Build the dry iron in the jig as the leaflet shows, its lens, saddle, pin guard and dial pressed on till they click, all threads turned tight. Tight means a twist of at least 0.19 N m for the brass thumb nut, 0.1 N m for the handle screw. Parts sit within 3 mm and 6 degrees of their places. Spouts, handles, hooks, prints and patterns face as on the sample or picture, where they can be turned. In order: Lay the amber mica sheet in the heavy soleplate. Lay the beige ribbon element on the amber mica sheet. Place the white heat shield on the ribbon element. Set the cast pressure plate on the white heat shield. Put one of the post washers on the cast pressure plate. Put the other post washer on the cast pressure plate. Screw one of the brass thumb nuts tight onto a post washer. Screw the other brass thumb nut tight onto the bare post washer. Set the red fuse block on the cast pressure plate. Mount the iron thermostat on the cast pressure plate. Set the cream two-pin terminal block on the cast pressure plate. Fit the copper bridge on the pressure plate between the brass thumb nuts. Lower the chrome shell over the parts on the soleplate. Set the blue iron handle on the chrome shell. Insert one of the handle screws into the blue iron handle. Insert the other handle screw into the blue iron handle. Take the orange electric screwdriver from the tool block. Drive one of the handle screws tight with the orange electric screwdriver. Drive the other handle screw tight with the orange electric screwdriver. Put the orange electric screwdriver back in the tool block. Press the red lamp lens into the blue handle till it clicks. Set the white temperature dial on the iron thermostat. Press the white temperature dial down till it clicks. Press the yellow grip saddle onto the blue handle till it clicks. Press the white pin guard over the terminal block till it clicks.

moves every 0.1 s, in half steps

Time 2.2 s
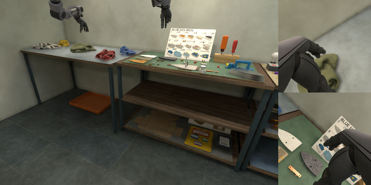C526 R549516588500600500529500596096t515488623i526605624m505606625r489540566l473538560e541455483 L354533693500600500471500404096t515512623i526395624m505394625r484394622l460398603e342493590

hold
hold
hold
hold
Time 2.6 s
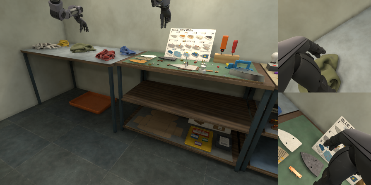C526 R548516588500600500529500596096t515488623i526605624m505606625r489540566l473538560e540455483 L353533694500600500471500404096t515512623i526395624m505394625r484394622l460398603e342493591

hold
R500506500e500506500 L500508500e500506500
R500522500e500522500 L500522500e500522500
R500536500e500536500 L500536500e500536500
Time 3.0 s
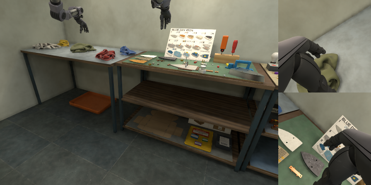C526 R548519588500600500529500596096t515488623i526605624m505606625r489540566l473538560e540457483 L353536694500600500471500404096t515512623i526395624m505394625r484394622l460398603e342494591

R500542500e502540501 L500540500e500542500
R500534500e502532501 L500532500e500536500
R500516500e502516501 L500516500e500520500
R500504500e500506500
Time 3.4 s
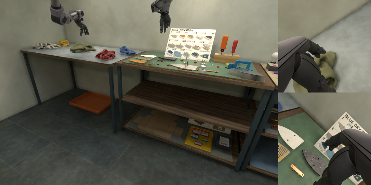C526 R548525588500600500529500596096t515488623i526605624m505606625r489540566l473538560e540464483 L353541694500600500471500404096t515512623i526395624m505394625r484394622l460398603e342501591

Re498502499
hold
hold
R487514500
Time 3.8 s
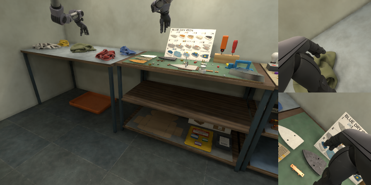C526 R548525588500600500529500596096t515488623i526605624m505606625r489540566l473538560e540464483 L353541694500600500471500404096t515512623i526395624m505394625r484394622l460398603e342501591

R470532502500502500500
R445554503500504500500
R430568504500506500500
R424574505500508500500
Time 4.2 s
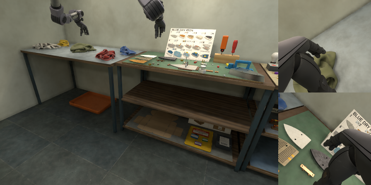C526 R537536589500600500532500595096t515488623i526605624m505606625r489540566l473538560e520491484 L353541694500600500471500404096t515512623i526395624m505394625r484394622l460398603e342501591

R420580504500510500500
R420580504500510500500
R420580504500510500500
R420580504500510500500
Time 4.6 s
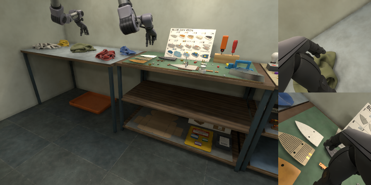C526 R520553590500600500539500592096t515488623i526605624m505606625r489540566l473538560e486510491 L353541694500600500471500404096t515512623i526395624m505394625r484394622l460398603e342501591

R420580502500510500500
R427572501500508500500
R433566501500506500500
R447552503500504500500
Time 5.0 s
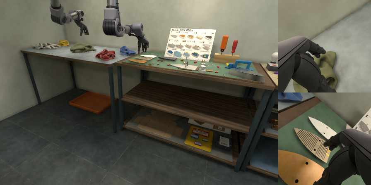C526 R507566590500600500544500590096t515488623i526605624m505606625r489540566l473538560e461513496 L353541694500600500471500404096t515512623i526395624m505394625r484394622l460398603e342501591

R460542503500504500500
R475528501
R485516500
R494506500
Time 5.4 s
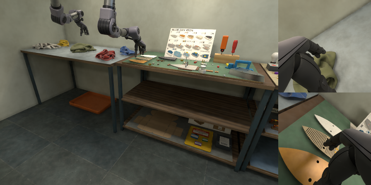C526 R500573591500600500545500589096t515488623i526605624m505606625r489540566l473538560e454513498 L353541694500600500471500404096t515512623i526395624m505394625r484394622l460398603e342501591

R498502501
R500502500
hold
hold
hold
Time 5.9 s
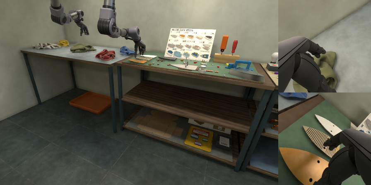C526 R500574591500600500545500589096t515488623i526605624m505606625r489540566l473538560e453513498 L353541694500600500471500404096t515512623i526395624m505394625r484394622l460398603e342501591

R498514501t500501500i500499500m500499500
R498530501500502500500t500506502i500497501m500497501r500500499l500500499
R498540501t500501500i500499500m500499500r500499500
R500538500t500501500m500499500r500500501
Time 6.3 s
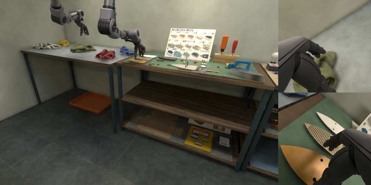C526 R500579591500600500546500589096t515491624i526603625m505604626r489540566l473538559e454513499 L353541694500600500471500404096t515512623i526395624m505394625r484394622l460398603e342501591

R500534500t500498500r500500501
R500526500l500500501
R500520500i500500501
R500514500
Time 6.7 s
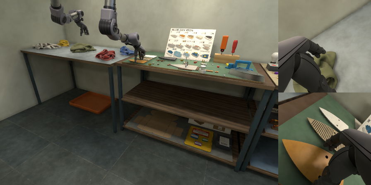C526 R500584591500600500546500589096t515489623i526604625m505604626r489540567l473538559e455513500 L353541694500600500471500404096t515512623i526395624m505394625r484394622l460398603e342501591

hold
hold
hold
Rt500505501i500498500m500497500
Rt500507501i500497500m500494500
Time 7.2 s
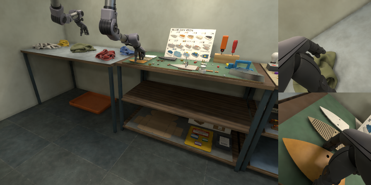C526 R500585591500600500546500589096t515490623i525601626m505604625r489540567l473538560e455513500 L353541694500600500471500404096t515512623i526395624m505394625r484394622l460398603e342501591

Ri500498500m500496500
Ri500502499m500495500
Ri500503498m500495500
Rt500498500i500504498
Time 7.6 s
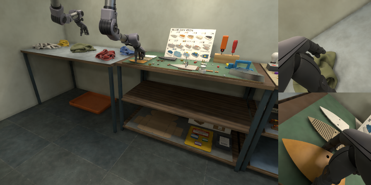C526 R500585591500600500546500589085t515497625i525595627m505597625r489540567l473538560e455513500 L353541694500600500471500404096t515512623i526395624m505394625r484394622l460398603e342501591

Rt500499500i501506498m500499500r500500499l500500499
Rt500506502i501504499m500499500r500500497l500500498
Rt500513502i501500500m500495500l500500497
Rm500494500r500500497
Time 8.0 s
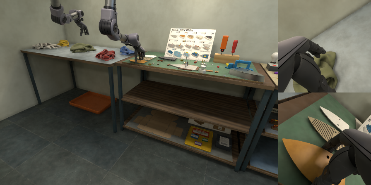C526 R500585591500600500546500589085t515497626i525596627m505596625r489540565l473538559e455513500 L353541694500600500471500404096t515512623i526395624m505394625r484394622l460398603e342501591

R500496500m500493500r500500497l500500498
R500488500m500492500r500500497l500500498
R500476500r500500497l500500498
R500466500r500500497l500500498
